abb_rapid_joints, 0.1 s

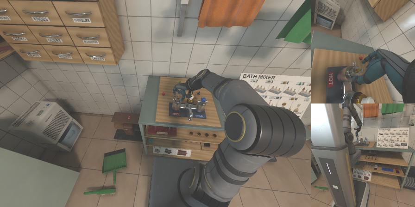R joints 20 9 20 110 36 41 -68, 488 74 911, 0 0 -100, 72 70 0, 31, tips 13 10 104, 13 69 105, 5 37 62. Torso joints 438. Base. Camera 15 166 1405, 63 6 -77, 9 -100 0
MoveAbsJ [19.7,8.5,19.5,109.5,35.9,40.6,-68.3], vmax, fine, tool0;
g_MoveTo 30.5;
Set_thumb [12.7,9.7,104.5];
Set_index [12.6,69.1,105.3];
Set_middle [5.1,36.5,62.4];
Set_torso [437.6];
Set_base [0.0,0.0,0.0];

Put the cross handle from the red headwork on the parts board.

MoveAbsJ [19.9,10.2,19.8,110.5,37.1,38.7,-70.9], vmax, fine, tool0;
g_MoveTo 23.7;
Set_thumb [12.7,14.8,104.5];
Set_index [12.6,64.1,105.3];
Set_middle [5.1,36.4,63.0];
Set_base [0.1,0.1,0.0];
